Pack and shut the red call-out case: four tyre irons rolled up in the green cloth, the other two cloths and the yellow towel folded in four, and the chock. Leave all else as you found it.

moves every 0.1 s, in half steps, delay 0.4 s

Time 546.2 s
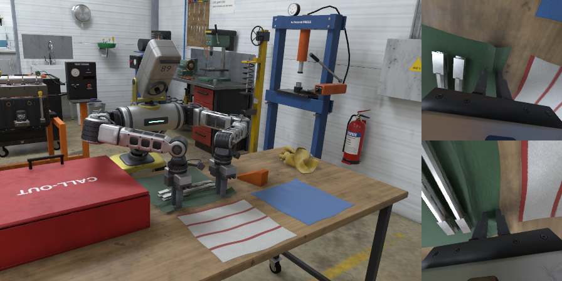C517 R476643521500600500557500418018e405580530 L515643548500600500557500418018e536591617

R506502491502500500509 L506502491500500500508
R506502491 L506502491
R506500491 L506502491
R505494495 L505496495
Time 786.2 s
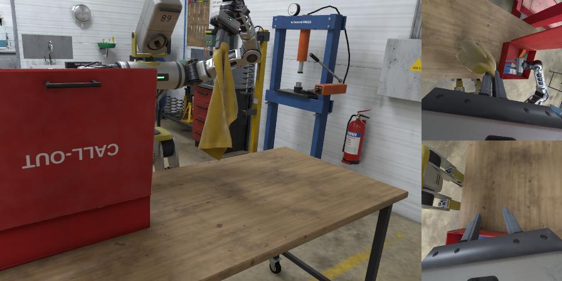C517 R443593536537581546577501436047e355544535 L506509579481588457420460454005e545512645

R522508511512492490500 L481498502496536491500e497494497
R522508511512492490500 L482498500495536493500
R520508510512494490500 L484500501495534493500
R519508508510494492500 L482500500496534491500
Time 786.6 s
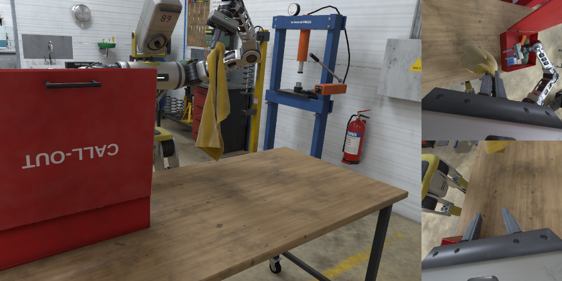C517 R449595539539573555580502441044e359548534 L502509579475588460409464478005e544512643

R517506508508494493500 L481500502496534491500
R515506507508496493500 L484500501496536491500
R513506507508496493500 L484500501495534493500
R511504504507496495497 L484500501495532493500
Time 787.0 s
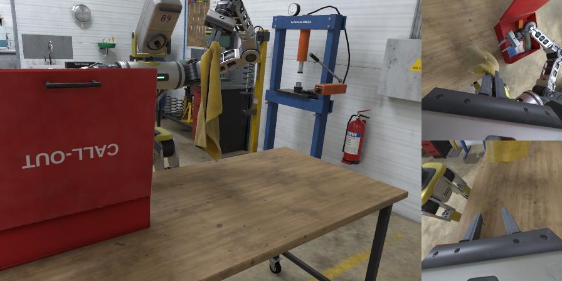C517 R453597541541565564584501445043e364551532 L498509579471589464405470503005e543511641

R511504506507496497500 L485500501497528493500
R509504506505498497500 L489500502497524493500e493496492
R507502504503498497500 L491500502497520495500
R506502501503498497500 L491500502497516497500
